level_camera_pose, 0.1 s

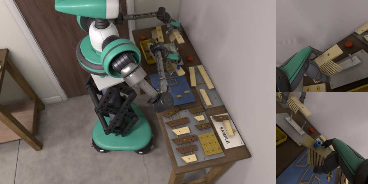R 174 1038 974, 6 100 -3, 91 -4 40, 83, tips 16 -2 124, 24 96 125, 6 96 125, -10 43 56, -22 42 51. L 224 1033 1262, 1 100 3, -96 2 -27, 84, tips 15 2 125, 23 -97 127, 6 -95 125, -10 -43 56, -22 -41 51. Base. Camera 2033, -3 81 59, 100 4 0
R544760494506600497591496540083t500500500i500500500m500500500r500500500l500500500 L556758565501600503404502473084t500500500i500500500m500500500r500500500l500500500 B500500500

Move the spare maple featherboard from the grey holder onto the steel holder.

R544759493506600497592496540068t502531499i499483501m500484499l501500500 L554758554501600502403502477069t501468500i500510502m500516499l501501501
